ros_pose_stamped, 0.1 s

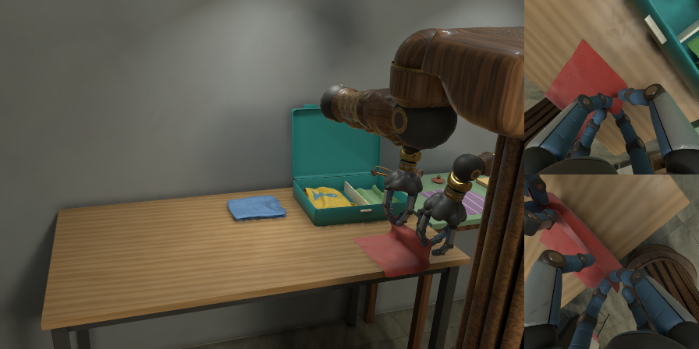R 433 -91 89, 20 17 -96, -98 2 -20, 78, tips 0 -55 179, 9 -1 178, 0 43 179, -10 -1 178. L 628 -86 79, -10 17 -98, 99 1 -10, 39, tips 0 30 179, 10 0 178, 1 -29 180, -9 -1 178. Base. Camera -783 853 872, 89 -28 -37, -29 -96 3
right_pose: {position: {x: 0.4332, y: -0.0914, z: 0.0887}, orientation: {x: -0.700, y: 0.702, z: -0.012, w: 0.132}}
right_gripper: {position: 0.0780}
right_thumb: {thumb_x: 0.0000, thumb_y: -0.0550, thumb_z: 0.1790}
right_index: {index_x: 0.0094, index_y: -0.0009, index_z: 0.1776}
right_middle: {middle_x: 0.0000, middle_y: 0.0426, middle_z: 0.1788}
right_ring: {ring_x: -0.0099, ring_y: -0.0007, ring_z: 0.1779}
left_pose: {position: {x: 0.6282, y: -0.0862, z: 0.0787}, orientation: {x: -0.705, y: -0.702, z: -0.025, w: 0.097}}
left_gripper: {position: 0.0392}
left_thumb: {thumb_x: 0.0000, thumb_y: 0.0301, thumb_z: 0.1787}
left_index: {index_x: 0.0098, index_y: -0.0003, index_z: 0.1779}
left_middle: {middle_x: 0.0007, middle_y: -0.0287, middle_z: 0.1796}
left_ring: {ring_x: -0.0093, ring_y: -0.0006, ring_z: 0.1777}
base: {forward: 0.0000, left: 0.0000, turn_left: 0.000}

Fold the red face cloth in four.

right_pose: {position: {x: 0.4330, y: -0.0804, z: 0.0888}, orientation: {x: -0.700, y: 0.704, z: -0.035, w: 0.110}}
right_index: {index_x: 0.0028, index_y: -0.0001, index_z: 0.1744}
right_middle: {middle_x: 0.0000, middle_y: 0.0425, middle_z: 0.1789}
right_ring: {ring_x: -0.0032, ring_y: 0.0001, ring_z: 0.1744}
left_pose: {position: {x: 0.6286, y: -0.0755, z: 0.0784}, orientation: {x: -0.704, y: -0.706, z: -0.001, w: 0.074}}
left_gripper: {position: 0.0380}
left_index: {index_x: 0.0026, index_y: 0.0000, index_z: 0.1741}
left_middle: {middle_x: 0.0002, middle_y: -0.0274, middle_z: 0.1792}
left_ring: {ring_x: -0.0049, ring_y: -0.0001, ring_z: 0.1758}
base: {forward: -0.0001, left: 0.0000, turn_left: 0.000}
